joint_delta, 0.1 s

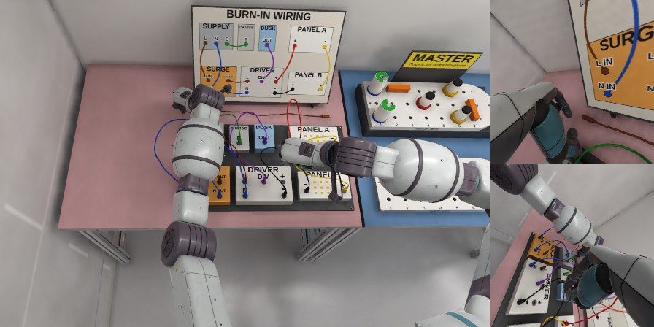R joints 75 56 -65 129 53 -68 15, 593 -129 244, 25 -17 -95, 63 78 3, 0, tips 22 47 153, 33 62 154, 8 70 154. L joints 66 3 -35 46 -2 -75 60, 950 115 27, -1 1 -100, -82 -57 0, 14, tips 24 -34 133, 26 -83 135, 9 -54 93. Torso joints 552. Base. Camera 216 198 1201, 38 -18 -91, -28 -96 7

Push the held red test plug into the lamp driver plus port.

R451505472482438557489500t499508498i499498500m500494498 L499501500501499502501499t500500500m500500499 B500500500
